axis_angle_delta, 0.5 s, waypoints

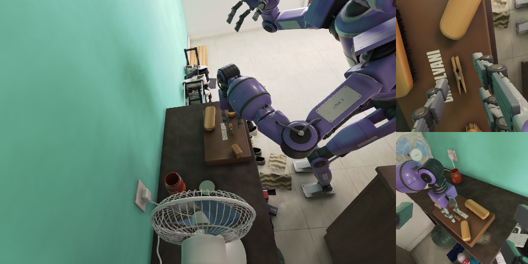R 487 -169 404, 55 69 -47, 55 -72 -42, 128. L 579 95 95, -1 0 -100, -100 -1 1, 44. Camera 636 773 826, 10 -65 -75, -99 3 -16

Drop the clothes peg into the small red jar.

right position: 0.0 0.1 0.0; rotation: 0.68 -0.46 0.57 0.1
left position: 0.3 -0.6 -1.9; rotation: -0.68 -0.72 0.15 0.7
